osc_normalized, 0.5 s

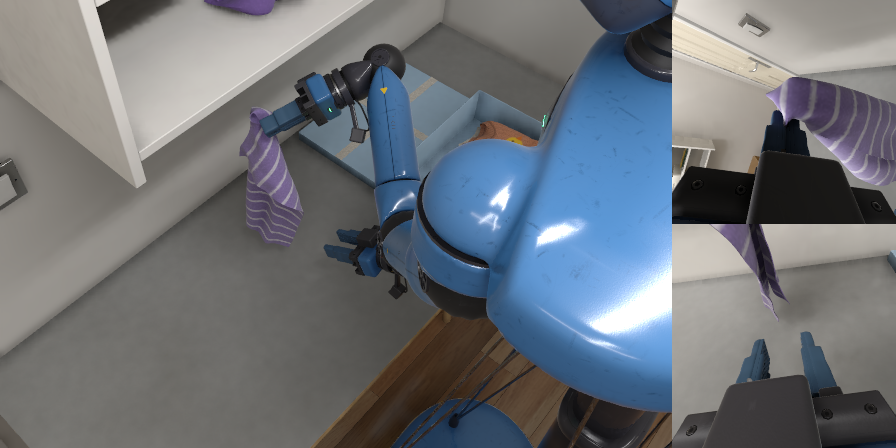R 466 -36 136, 89 10 -44, 11 -99 0, 36. L 583 17 434, 49 78 -38, 10 -48 -87, 4. Base. Camera -82 649 1333, 39 -48 -79, -77 -64 1

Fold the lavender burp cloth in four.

[0.243, -0.007, -0.203, 0.014, -0.090, 0.262, 0.23, 0.000, 0.000, 0.000, 0.000, 0.000, 0.000, 0.88, 0.000, 0.000, 0.000]
